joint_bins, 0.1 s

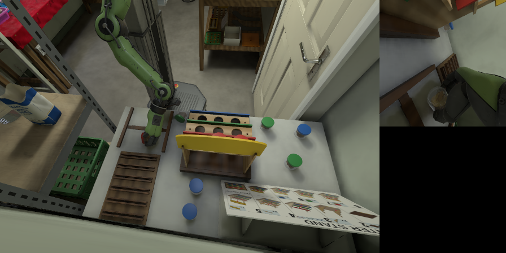R joints -19 46 69 -67 64, 180 -636 33, -53 -20 -82, 38 -92 -2, 45, tips 15 17 124, 23 77 125, 6 76 125, -10 43 56. Torso joints 861. Base. Camera 511 -930 741, -21 48 -85, 95 32 -6

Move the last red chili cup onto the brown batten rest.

128 128 128 128 128 82 129 123 128 128 130 129 128 130 128 128 128 128 128 128 128 128
